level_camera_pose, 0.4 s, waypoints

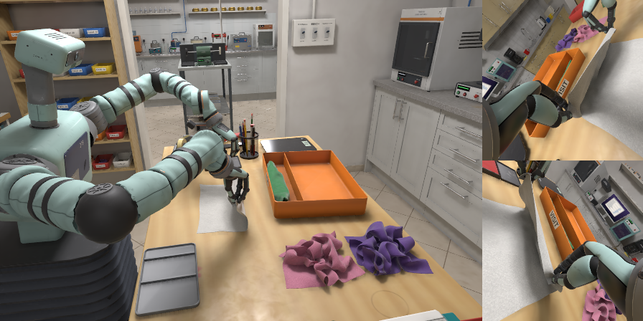R -24 451 744, 0 100 0, 79 0 61, 0, tips 11 29 105, 16 40 104, 2 38 105. L -55 429 979, 0 100 0, -93 0 38, 0, tips 13 -34 103, 17 -46 105, 3 -42 103. Base. Camera 1448, -1 41 91, 100 3 0
R494613436500600500579500561000t500500500i500500500m500500500 L486607495500600500407500538000t500500500i500500500m500500500 B500500500

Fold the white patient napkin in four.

R488615435500600500579500561000t502513496i501491496m501496497 L479611493500600500408500538000t500494498i500507497m500499500
